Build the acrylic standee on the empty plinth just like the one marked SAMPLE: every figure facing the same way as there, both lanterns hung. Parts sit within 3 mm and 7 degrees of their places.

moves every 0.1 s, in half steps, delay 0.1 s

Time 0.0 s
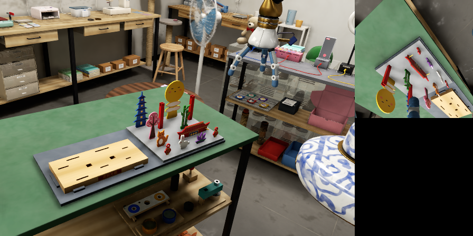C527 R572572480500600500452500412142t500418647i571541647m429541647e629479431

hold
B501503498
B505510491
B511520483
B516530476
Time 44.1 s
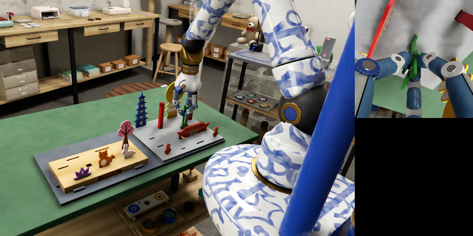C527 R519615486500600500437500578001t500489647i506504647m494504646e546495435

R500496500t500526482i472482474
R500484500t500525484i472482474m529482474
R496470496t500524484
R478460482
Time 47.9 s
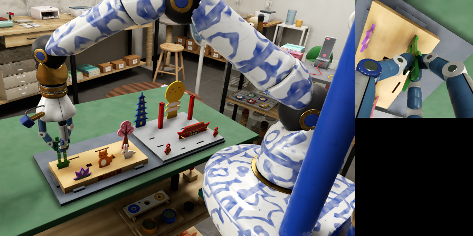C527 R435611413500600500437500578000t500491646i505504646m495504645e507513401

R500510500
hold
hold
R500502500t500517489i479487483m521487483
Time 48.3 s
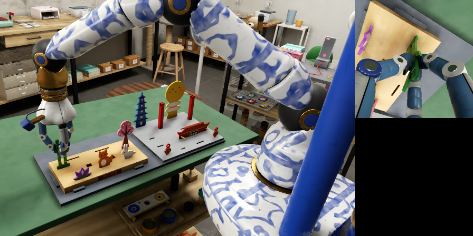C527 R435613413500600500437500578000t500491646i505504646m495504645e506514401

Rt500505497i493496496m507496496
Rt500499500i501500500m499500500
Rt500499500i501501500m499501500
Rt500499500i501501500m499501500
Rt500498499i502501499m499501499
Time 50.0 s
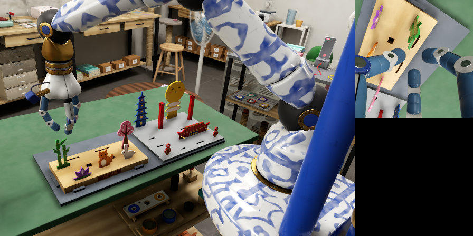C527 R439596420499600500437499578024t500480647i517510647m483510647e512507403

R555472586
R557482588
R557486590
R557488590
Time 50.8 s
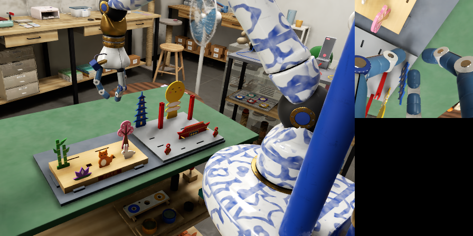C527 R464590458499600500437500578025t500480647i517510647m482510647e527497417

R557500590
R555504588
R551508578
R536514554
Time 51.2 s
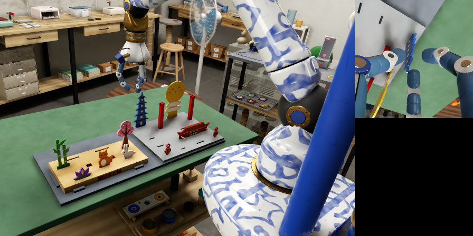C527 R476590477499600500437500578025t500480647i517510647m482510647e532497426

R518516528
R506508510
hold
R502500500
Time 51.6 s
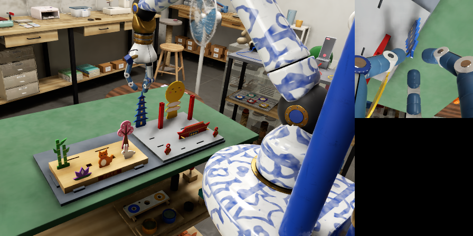C527 R480592483500600500437500578025t500480647i517510647m482510647e533499430

R500500500
R500502500
R500512500
R500526502
R500538502
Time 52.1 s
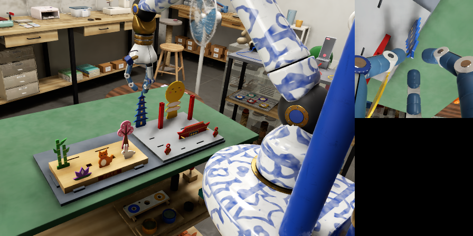C527 R480594483500600500437500578025t500480647i517510647m482510647e532499430

R500544500
R500538500
R500526500
R500512500
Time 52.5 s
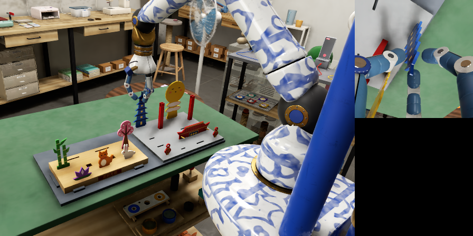C527 R480602483500600500437500578025t500480647i517510647m482510647e530502432

hold
hold
Rt500503500i497498500m503498500
Rt500505500i495497500m504498500
Rt500505500m504498500
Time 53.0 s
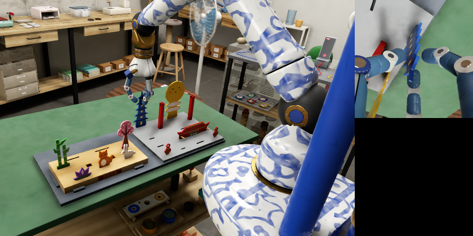C527 R480604483500600500437500578024t500480647i517510647m483510647e530503432

R500500500500500498500t500505500i495497500m505498500
Rt500505500i495497500m505497500
R502500500500500500500t500505500i495497500
Rt500505500i495497500m505497500
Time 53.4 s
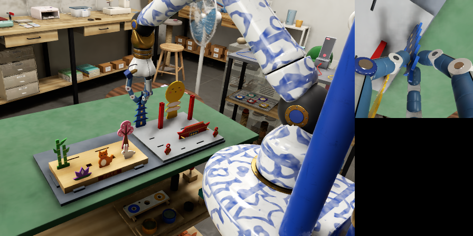C527 R480604483500600500437500578011t500487647i511507647m488507647e529503432

Rt500500499i499499500m505497500
Rt500506497i492495495m507496496
Rt500516491i481488486m518489487
Rt500525485i472483476m525484477
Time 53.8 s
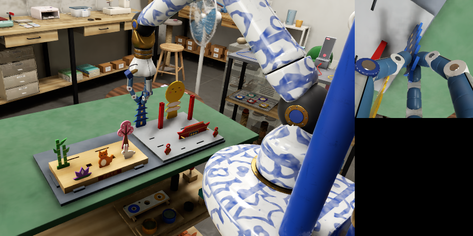C527 R480604483500600500437500578005t500488647i508505647m492505647e530503432

Rt500526483i472482475m526483476
R500496500
R498482500
R496470494
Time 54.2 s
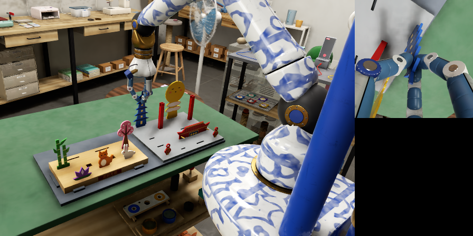C527 R480604483500600500437500578000t500491646i505504645m495504645e530503432

R484460476i474481476
R470458456m526483476
R456466438
R447474426
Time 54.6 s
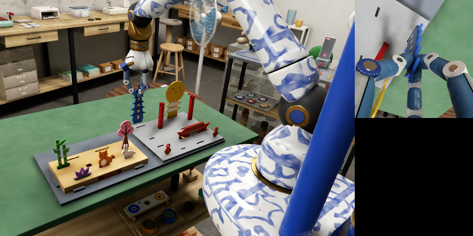C527 R476596478500600500437500578000t500491646i505504645m495504645e530500428

R443482418
R441490418
R441496418
R441498418i472482475
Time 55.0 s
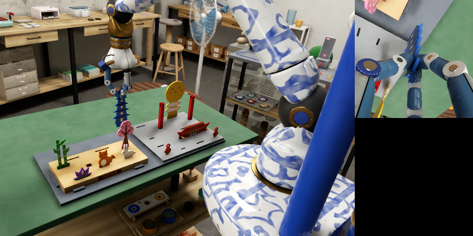C527 R464592461500600500437500578000t500491646i505504645m495504645e527498420

R443502418
R443506418
R443508418
R443510420
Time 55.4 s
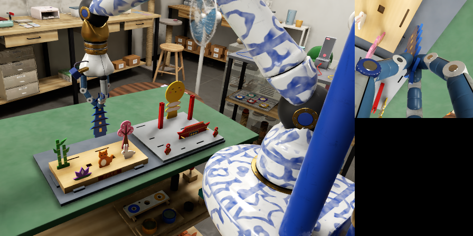C527 R451592443500600500437500578000t500491646i505504645m495504645e520501413

R447514426
R456518436
R472520458
R488518482
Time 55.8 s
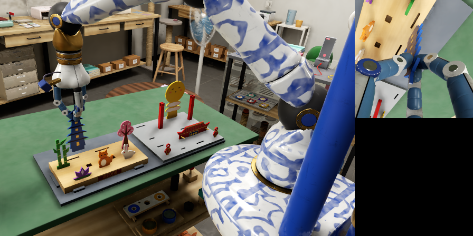C527 R440595427501600500437500578000t500491646i505504645m495504645e513506407

R496510494
hold
hold
hold
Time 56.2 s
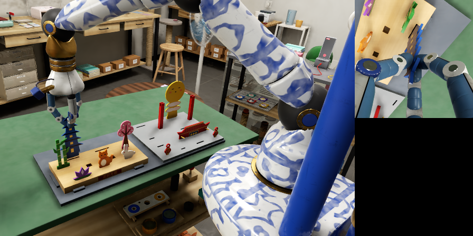C527 R438598424500600500437500578000t500491646i505504645m495504645e512508406

hold
R502500500
R502502500
R500506500
R500510500
R500512500
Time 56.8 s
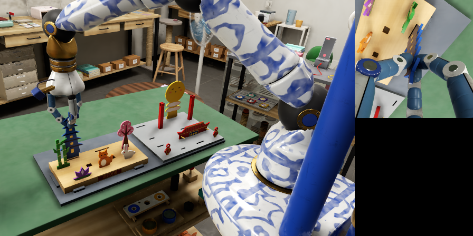C527 R438599424500600500437500578000t500491646i505504645m495504645e512508406

R502512500
R502510500
R500510500
R500510500
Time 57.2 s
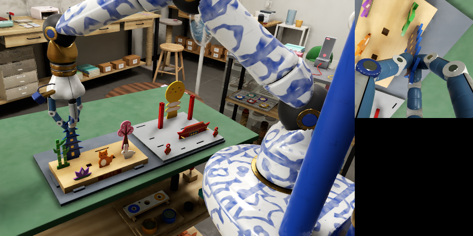C527 R438601424500600500437500578000t500491646i505504645m495504645e511509406

hold
hold
R500500500
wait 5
Rt500514492i483489488m516490488
Rt500501499i498499499m502499499
Rt500499500i501500500m499500500
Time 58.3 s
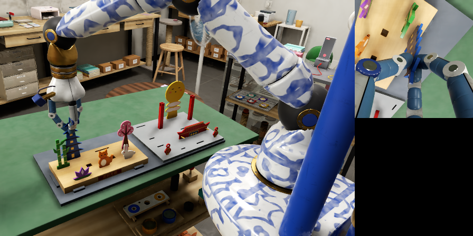C527 R438602424500600500437500578000t500490646i505505646m494505645e511509406

Rt500499500i501501500m499501500
Rt500499499i501501499m499501499
Rt500498499i502501499m498501499
hold
Rt500498500m499500500
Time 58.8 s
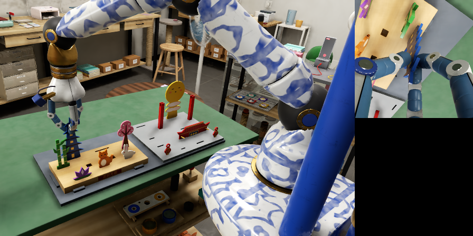C527 R438602424500600500437500578007t500487645i508507645m492507645e511509406

R500490500t500495501i507503501m494502501
R500470500t500494501i508504501m492503501
R502450502i508503501m493503501
R504438504m495502501
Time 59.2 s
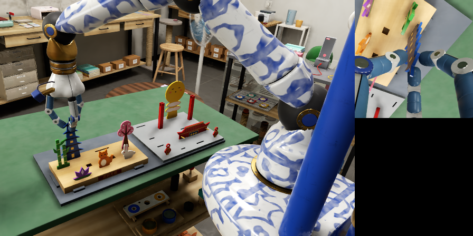C527 R438598424500600500437500578018t500482646i514509646m486508645e511508406

R516440518t500499500
R536448542t500499500
R554460564
R565472576
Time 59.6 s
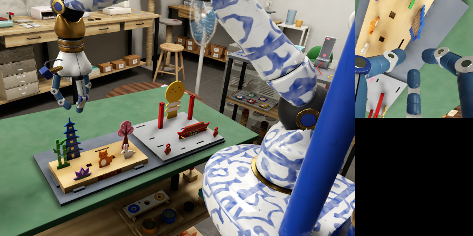C527 R444586431500600500437500578024t500480646i517510646m483510646e517502407

R569482577
R569488579
R571492579
R571496579
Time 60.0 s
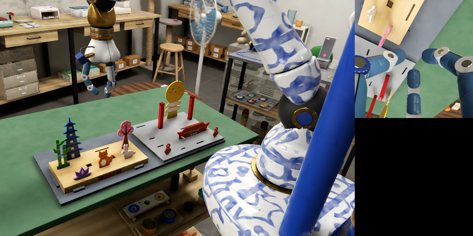C527 R459583448500600500437500578024t500480646i517510646m483510646e527496413

R571496579
R569498579
R569500579
R571504581
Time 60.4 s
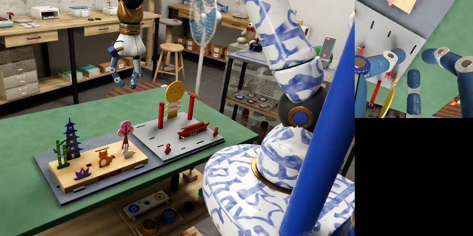C527 R474582465500600500437500578024t500480646i517510646m483510646e534492418

R571504579500500500500
R571504579
R571506579
R569508579
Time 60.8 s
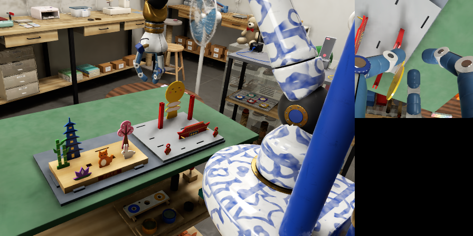C527 R490583483499600500437500578024t500480646i517510646m483510646e540492425

R569510577
R567512576
R554514564
R534516540
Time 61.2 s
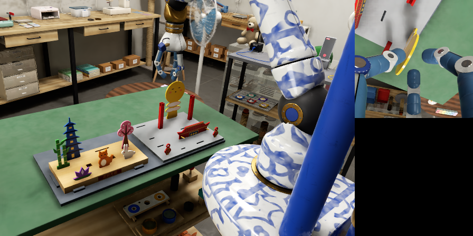C527 R505586499500600499437500578024t500480646i517510646m483510646e544495434

R518512520
R506506508
R502502502
hold
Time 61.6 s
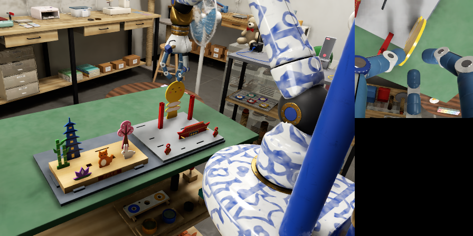C527 R508588504500600500437500578024t500480646i517510646m483510646e545497437

hold
R502514496
R504530494
R502538496
R500536498
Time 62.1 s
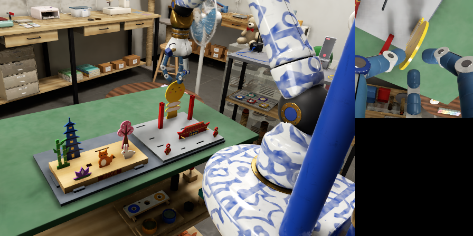C527 R509591503500600500437500578024t500480646i517510646m483510646e544497438

R500522500
hold
hold
Rt500502500i499499500m502499500
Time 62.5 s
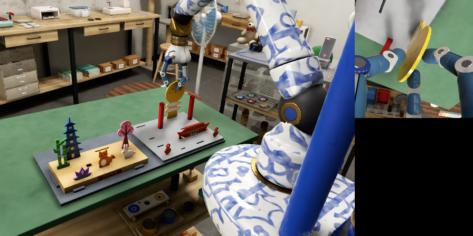C527 R509596503500600500437500578024t500480646i517510646m483510646e543499439

Rt500504500i497498500m504498500
Rt500504500
Rt500504500i496498500m504498500
Rt500504500i496498500m504498500
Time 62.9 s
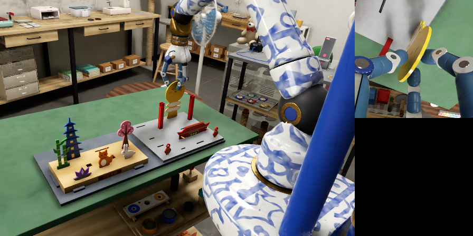C527 R509596503500600500437500578018t500483646i515509646m486508646e543499439

Rt500504500i496498500m504498500
Rt500504500i496498500m504498500
Rt500504500i496498500m504498500
Rt500505500i496497500m504497500
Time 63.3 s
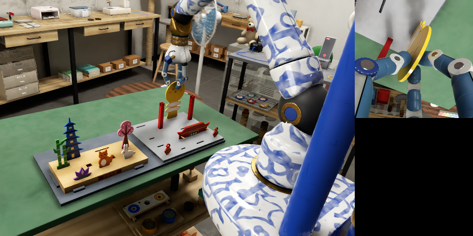C527 R509596503500600500437500578009t500488647i511507646m490506647e543499439

Rt500499500i496497500m500499500
Ri495497500
Ri495496499m499500499
Rt500512495i489493492m513492493
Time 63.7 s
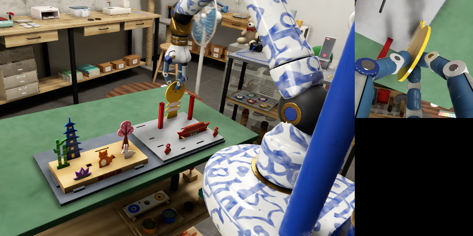C527 R509596503500600500437500578006t500487647i507505647m491505647e543499439

Rt500522489i479487482m524486483
R500496500t500528482i471483472m531482473
R500484498t500526483m529483474
R496470496i472482474
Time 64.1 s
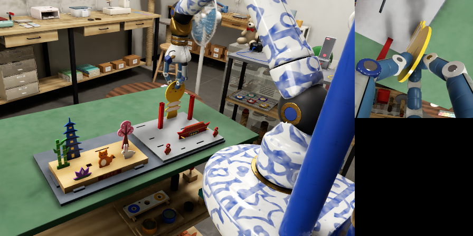C527 R509595503500600500437500578000t500490646i505504646m494504645e543499439

R482462482
R464460464
R448466446
R438474432
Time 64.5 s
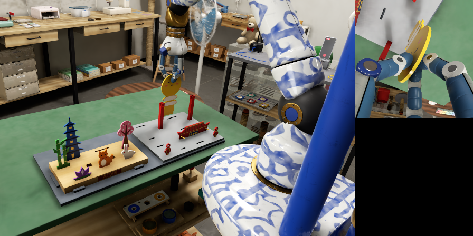C527 R503588497500600500437500578000t500491646i505504646m495505645e544496435

R433482428
R433488426
R433492424
R435494422
